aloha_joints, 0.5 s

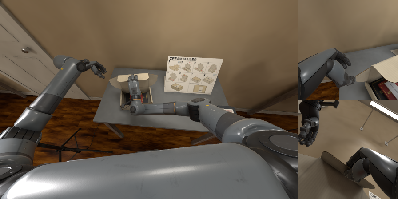R joints 45 16 -89 64 -66 -84 128, 609 61 1022, 96 2 -27, 27 1 96, 0, tips 17 38 123, 24 53 125, 6 54 124, -13 53 121. L joints 27 49 -22 94 59 -58 34, 659 255 1038, -3 -44 -90, -100 -1 3, 35, tips 17 -21 124, 26 -73 125, 6 -72 125, -15 -73 121. Torso joints 784. Base. Head -6 58. Camera 118 -7 1524, 53 -5 -85, -10 -99 0
[0.468, 0.854, -0.380, 1.641, 1.038, -1.016, 0.601, 0.37, 0.017, -0.021, 0.124, 0.026, -0.073, 0.125, 0.006, -0.072, 0.125, -0.015, -0.073, 0.121, 0.785, 0.283, -1.548, 1.124, -1.156, -1.460, 2.233, 0.00, 0.017, 0.038, 0.123, 0.024, 0.053, 0.125, 0.006, 0.054, 0.124, -0.013, 0.053, 0.121, 0.784, 0.000, 0.000, 0.000, -0.103, 1.013]

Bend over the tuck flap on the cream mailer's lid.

[0.470, 0.853, -0.380, 1.637, 1.040, -1.016, 0.599, 0.36, 0.017, -0.021, 0.123, 0.026, -0.073, 0.124, 0.006, -0.073, 0.125, -0.015, -0.073, 0.121, 0.776, 0.184, -1.591, 0.892, -1.247, -1.535, 2.385, 0.02, 0.017, 0.037, 0.122, 0.024, 0.056, 0.124, 0.006, 0.056, 0.124, -0.013, 0.056, 0.121, 0.784, 0.000, 0.000, 0.000, -0.103, 1.012]
